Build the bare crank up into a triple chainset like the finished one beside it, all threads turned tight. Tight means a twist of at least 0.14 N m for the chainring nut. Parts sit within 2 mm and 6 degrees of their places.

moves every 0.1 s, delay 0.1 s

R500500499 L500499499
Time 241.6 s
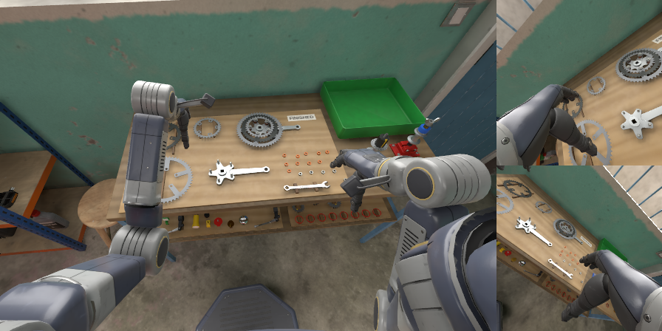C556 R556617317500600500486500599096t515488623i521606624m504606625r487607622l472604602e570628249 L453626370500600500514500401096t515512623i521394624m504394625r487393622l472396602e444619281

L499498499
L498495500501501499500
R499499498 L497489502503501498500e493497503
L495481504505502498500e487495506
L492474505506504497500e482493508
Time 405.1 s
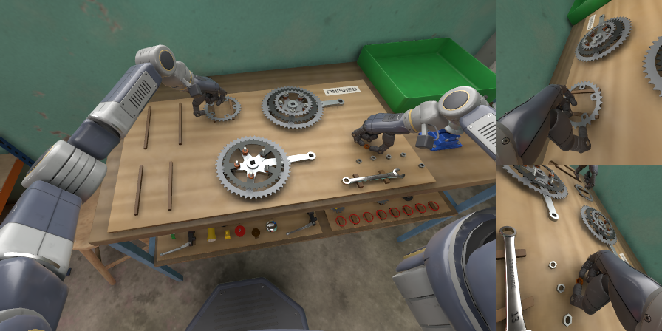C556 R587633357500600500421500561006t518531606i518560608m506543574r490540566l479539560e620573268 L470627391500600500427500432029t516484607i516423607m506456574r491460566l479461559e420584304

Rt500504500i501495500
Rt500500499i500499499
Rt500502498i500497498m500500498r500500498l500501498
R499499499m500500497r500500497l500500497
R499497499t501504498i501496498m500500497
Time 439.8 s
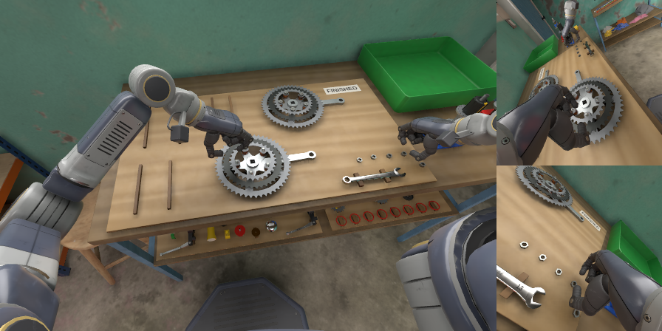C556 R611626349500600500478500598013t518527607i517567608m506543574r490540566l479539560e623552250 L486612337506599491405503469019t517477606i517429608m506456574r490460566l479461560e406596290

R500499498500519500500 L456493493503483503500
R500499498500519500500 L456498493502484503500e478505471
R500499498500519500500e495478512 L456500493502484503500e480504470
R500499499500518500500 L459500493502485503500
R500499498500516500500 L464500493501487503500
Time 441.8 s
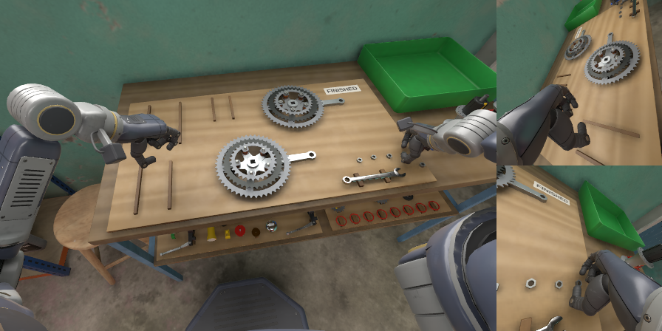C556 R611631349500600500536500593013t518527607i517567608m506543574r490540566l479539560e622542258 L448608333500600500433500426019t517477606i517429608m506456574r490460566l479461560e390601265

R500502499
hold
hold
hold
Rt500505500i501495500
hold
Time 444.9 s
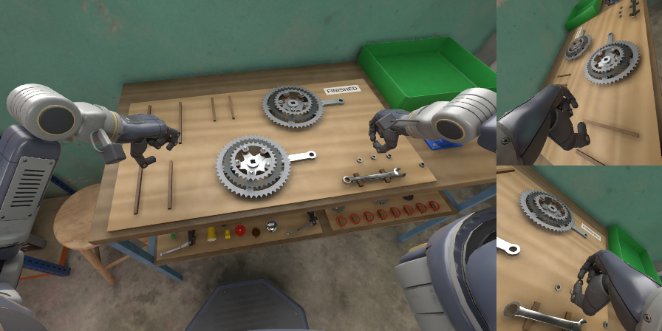C556 R579616347500600500495500600002t518533607i519557608m507543567r490541560l479541554e621539256 L448609333500600500433500426019t517477606i517429608m506456574r490460566l479461560e390601265

R447500494500483500500e497504527
R447499493500484500500e496503529
R447499493500484500500e494503532
R447500494500483501500e491504535
R447500494500483501500e487504538
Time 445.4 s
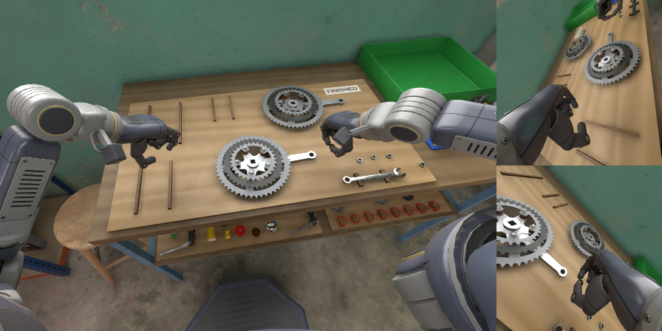C556 R550616344501600500463500593002t518533607i519557608m507543567r490541560l479541554e619540272 L448609333500600500433500426019t517477606i517429608m506456574r490460566l479461560e390601265

R447499493500483500500e484504540
R447499493500483500500e481506541
R447499494500484501500e477505541
R447499494500484501500
R448499494500483500500
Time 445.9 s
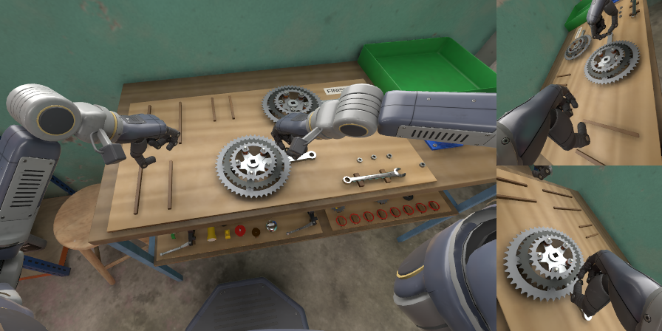C556 R521616341500600500436500577002t518533607i519557608m507543567r490541560l479541554e610542293 L448608333500600500433500426019t517477606i517429608m506456574r490460566l479461560e390601265

R448500494501483500500e468507537
R453501494501485501500e469505531
R462501495500488501500e472505524
R474502496500492500500e479505517
R486502497500495500500e489504509
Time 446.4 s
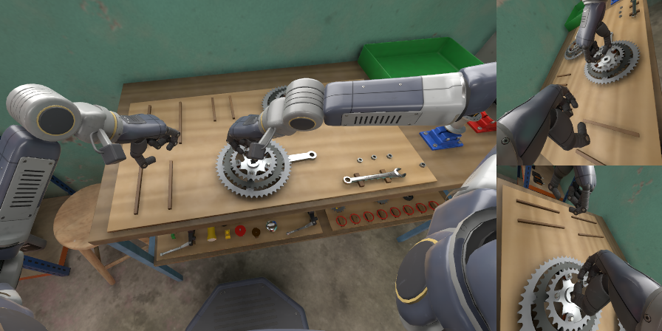C556 R496617339500600500417500556002t518533607i519557608m507543567r490541560l479541554e594545312 L448609332500600500433500426019t517477606i517429608m506456574r490460566l479461560e390601265

R494502498e495503504
hold
hold
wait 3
R501500500
hold
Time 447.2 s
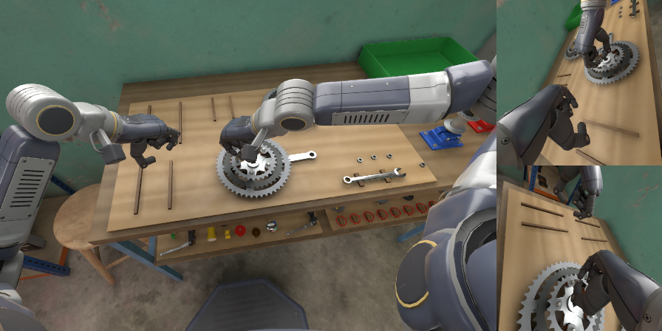C556 R493617338500600500416500554002t518533607i519557608m507543567r490541560l479541554e591546314 L448608332500600500433500426019t517477606i517429608m506456574r490460566l479461560e390601265

R501500499
hold
hold
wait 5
R498504498500500499500
R495507497500500498500
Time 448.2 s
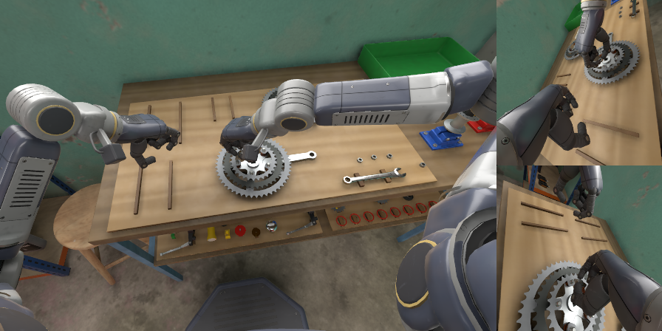C556 R493618339500600500416501554002t518533607i519557608m507543567r490541560l479541554e591546314 L448608332500600500433500426019t517477606i517429608m506456574r490460566l479461560e390601265

R495506497499500498500
R497504497
R499503498
R500503498
R500502499
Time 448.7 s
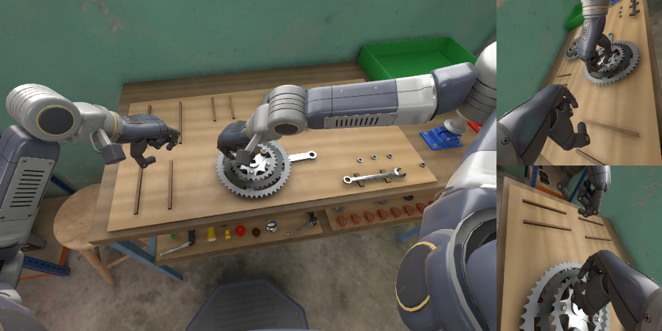C556 R491621338503600498416503554002t518533607i519557608m507543567r490541560l479541554e588548316 L448608332500600500433500426019t517477606i517429608m506456574r490460566l479461560e390601265

R500502499
hold
R500501499
R500501499
hold
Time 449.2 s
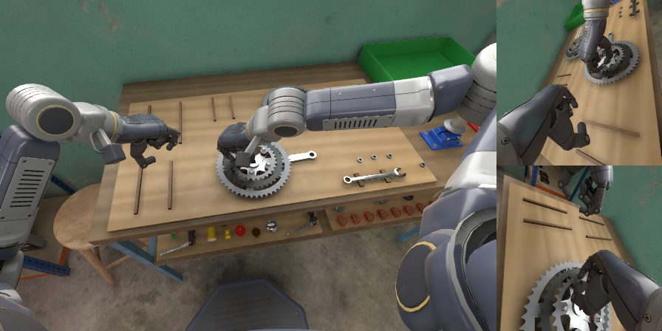C556 R491622338503600499416503554002t518533607i519557608m507543567r490541560l479541554e588548317 L448608332500600500433500426019t517477606i517429608m506456574r490460566l479461560e390601265

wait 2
Rt500502499i500498499
Rt501500500i500499500
Rt500498500i500502500
Rt500497500i500503500
Rt499495500i499506500
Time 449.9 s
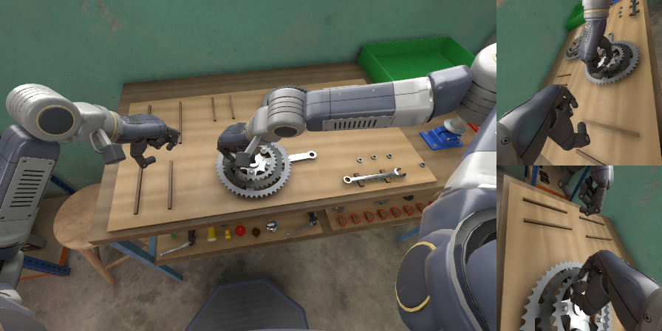C556 R491622338503600499416503554002t519533607i518557609m507543567r490541560l479541554e588549317 L448608332500600500433500426019t517477606i517429608m506456574r490460566l479461560e390601265

Rt499495500i499508499m500500504r500500502l500499502
Rt499497500m500500505r500499504l500500503
Rm500500506r500499505
Rl500500503
hold
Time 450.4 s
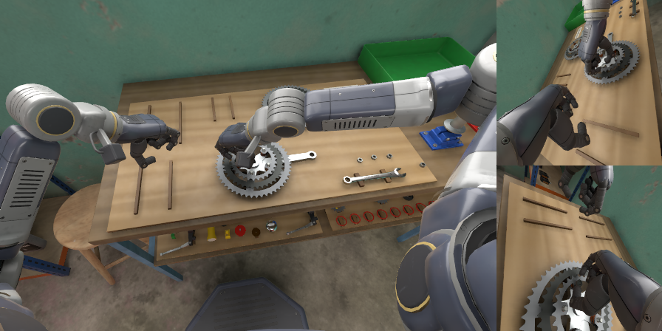C556 R491622338503600499416503554012t517527607i518566607m507543571r490540563l478541556e588549317 L448608332500600500433500426019t517477606i517429608m506456574r490460566l479461560e390601265

Rm500500501r500500501
R501499499r500500501
R501496499l500499501
R500492499
R504490499
R511490500m500500501l501500501e508489493
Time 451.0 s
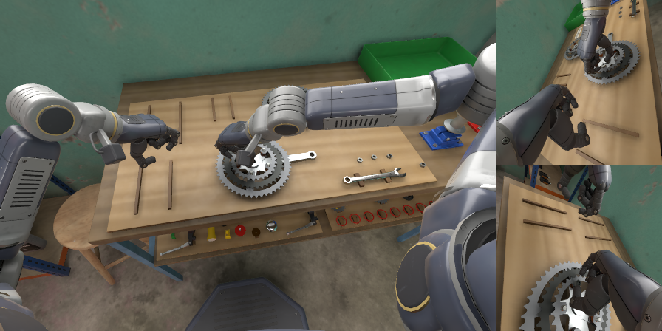C556 R491621338502600498416503554013t517527607i517566607m507543574r490540566l478539559e588548316 L448608332500600500433500426019t517477606i517429608m506456574r490460566l479461560e390601265

R520491501500502500500e515490488
R530494502500503500500e523496482
R539496503501504500500e530497475
R546498504500504500500e535498468
R550500504500504500500e535499463
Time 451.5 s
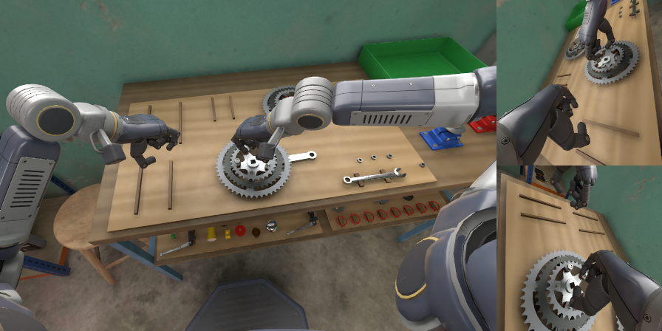C556 R504617339503600499418503557013t517527607i517566607m507543574r490540566l479539560e599544307 L448609332500600500433500426019t517477606i517429608m506456574r490460566l479461560e390601265

R550500504500504501500e531500461
R550500504500504500500e528501460
R550500504500505500500e524505460
R550499505500505500500e521507460
R550499505500504500500e518508461
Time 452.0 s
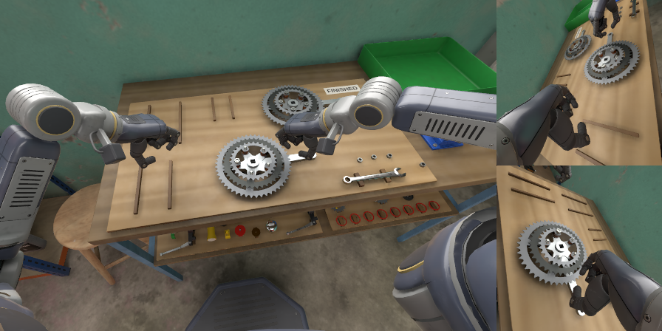C556 R532617341501600499423502564013t517527607i517566607m507543574r490540566l479539560e615544285 L448608333500600500433500426019t517477606i517429608m506456574r490460566l479461560e390601265

R550500504500504500500e514512464
R550500504500505500500e511513466
R550500504500505500500e508512469
R550500504501504500500e505512473
R550500505501504500500e503511478
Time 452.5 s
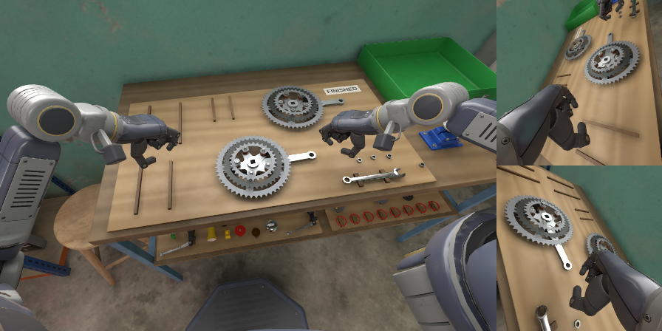C556 R560617344500600499429501571013t517527607i517566607m507543574r490540566l479539560e622551265 L448609333500600500433500426019t517477606i517429608m506456574r490460566l479461560e390601265

R550501505500504500500e502510482
R545505504500504500500
R537511503500504499500
R525516501500503499500
R514516500500502500500
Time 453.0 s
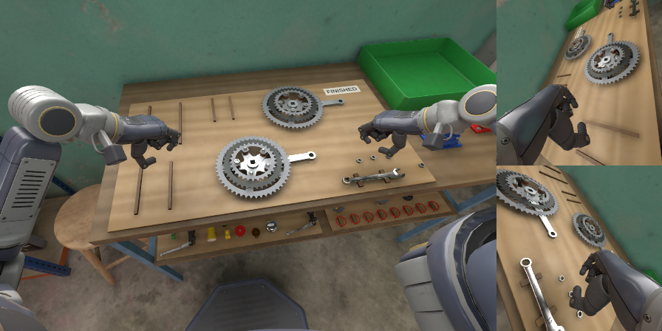C556 R585620346500600500435500576013t517527607i517566607m507543574r490540566l479539560e623558255 L448609333500600500433500426019t517477606i517429608m506456574r490460566l479461560e390602265

R506513500
R501508500500501499500
R500504499
hold
hold
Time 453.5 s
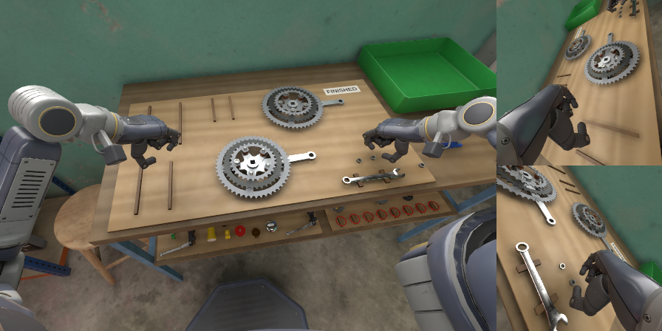C556 R589627347500600499437501577013t517527607i517566607m507543574r490540566l479539560e623563254 L448609333500600500433500426019t517477606i517429608m506456574r490460566l479461560e390602265

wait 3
R498499500
hold
R499499499
hold
hold
R497504498501501501500e500501500
